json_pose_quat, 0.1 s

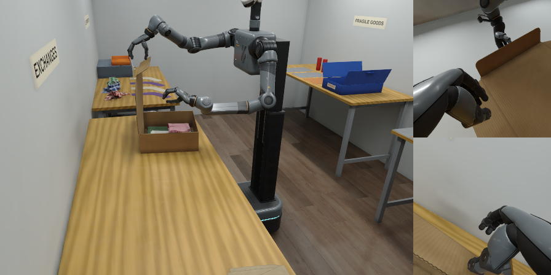R 752 -48 528, 6 0 -100, 99 -14 6, 61, tips 17 8 124, 27 86 125, 6 87 125, -16 87 121. L 636 214 343, 81 -40 -43, -38 18 -91, 14, tips 17 -32 123, 25 -62 125, 6 -62 125, -14 -63 121. Base. Camera 899 1868 860, -26 -87 -41, -96 28 1
{"right": {"position": [0.752, -0.048, 0.528], "rotation": [0.021, 0.755, 0.655, 0.024], "gripper": 0.061, "thumb": [0.017, 0.008, 0.124], "index": [0.027, 0.086, 0.125], "middle": [0.006, 0.087, 0.125], "ring": [-0.016, 0.087, 0.121]}, "left": {"position": [0.636, 0.214, 0.343], "rotation": [0.281, -0.446, 0.717, -0.457], "gripper": 0.014, "thumb": [0.017, -0.032, 0.123], "index": [0.025, -0.062, 0.125], "middle": [0.006, -0.062, 0.125], "ring": [-0.014, -0.063, 0.121]}, "base": [0.000, 0.000, 0.000]}

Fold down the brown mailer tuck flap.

{"right": {"position": [0.753, -0.049, 0.510], "rotation": [0.017, 0.755, 0.655, 0.022], "gripper": 0.064, "thumb": [0.017, 0.006, 0.124], "middle": [0.006, 0.086, 0.125]}, "left": {"gripper": 0.013, "index": [0.025, -0.062, 0.124], "ring": [-0.014, -0.062, 0.121]}}
